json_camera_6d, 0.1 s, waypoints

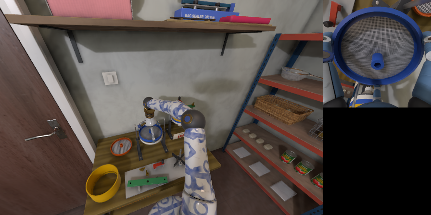R -80 184 811, -1 85 53, -31 -50 81, 142, tips 0 -92 141, 81 47 139, -80 46 140. Base. Camera 1621, 0 -85 -53
{"arm": {"position": [-0.080, 0.184, 0.811], "rotation": [-0.952, 0.156, -0.264, -0.306, -0.503, 0.808], "gripper": 0.142, "thumb": [0.000, -0.092, 0.141], "index": [0.081, 0.047, 0.139], "middle": [-0.080, 0.046, 0.140]}, "base": [0.000, 0.000, 0.000]}

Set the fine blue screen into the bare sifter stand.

{"arm": {"position": [-0.080, 0.189, 0.814], "rotation": [-0.952, 0.155, -0.264, -0.306, -0.504, 0.808], "gripper": 0.142, "thumb": [0.001, -0.078, 0.147], "index": [0.063, 0.036, 0.148], "middle": [-0.064, 0.037, 0.147]}, "base": [0.000, 0.000, 0.000]}
